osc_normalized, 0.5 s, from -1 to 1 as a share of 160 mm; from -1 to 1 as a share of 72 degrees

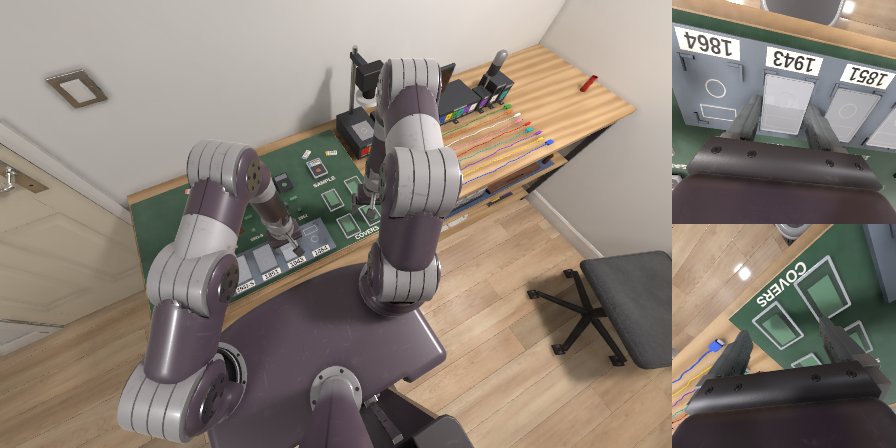R 332 -331 881, 0 0 -100, 46 89 0, 94. L 358 -41 836, 0 0 -100, 0 100 0, 61. Base. Head -27 63. Camera -2 -31 1647, 40 -21 -89, -46 -89 0

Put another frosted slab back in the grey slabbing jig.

[0.000, 0.000, 0.000, 0.000, 0.000, 0.000, -1.00, 0.006, 0.008, 0.058, 0.000, 0.000, 0.000, -0.38, 0.000, 0.000, 0.000, 0.000, 0.000]
